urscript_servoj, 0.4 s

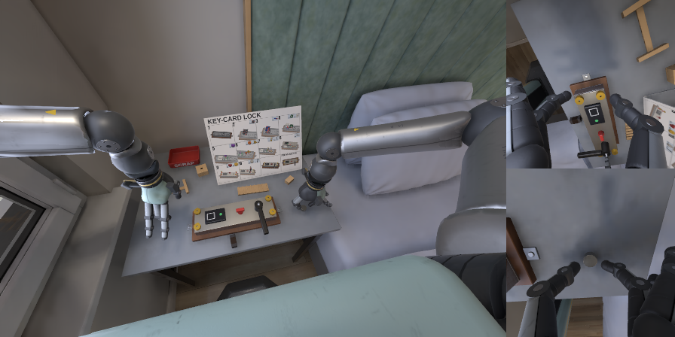R joints 100 56 -125 122 -65 -9 -118, 405 -287 35, -1 -1 -100, 2 -100 1, 31, tips 0 -25 145, 23 103 129, 0 24 146, -23 96 135. L joints 118 40 -122 125 -67 10 -28, 436 190 154, 0 0 -100, 95 -32 0, 59, tips 0 39 145, 23 -100 131, 0 -38 147, -23 -99 132. Torso joints 649. Base. Camera 130 -15 656, 63 -13 -77, -20 -98 0
servoj([1.7535, 0.9694, -2.1830, 2.1317, -1.1347, -0.1489, -2.0609]) # right
rq_move(192) # right
set_thumb([0.000, -0.025, 0.145]) # right
set_index([0.023, 0.103, 0.129]) # right
set_middle([0.000, 0.024, 0.146]) # right
set_ring([-0.023, 0.096, 0.135]) # right
servoj([2.0585, 0.6910, -2.1348, 2.1764, -1.1626, 0.1681, -0.4862]) # left
rq_move(136) # left
set_thumb([0.000, 0.039, 0.145]) # left
set_index([0.023, -0.100, 0.131]) # left
set_middle([0.000, -0.038, 0.147]) # left
set_ring([-0.023, -0.099, 0.132]) # left
set_torso([0.649])
set_base([0.000, 0.000, 0.0000])

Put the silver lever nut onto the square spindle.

servoj([1.6783, 0.9642, -2.1519, 2.0988, -1.1227, -0.1879, -2.0977]) # right
rq_move(191) # right
set_thumb([0.000, -0.026, 0.145]) # right
set_ring([-0.023, 0.100, 0.131]) # right
servoj([2.0553, 0.6902, -2.1363, 2.1757, -1.1607, 0.1643, -0.4864]) # left
rq_move(135) # left
set_index([0.023, -0.103, 0.129]) # left
set_ring([-0.023, -0.103, 0.128]) # left
set_torso([0.651])
set_base([0.000, 0.000, -0.0005])
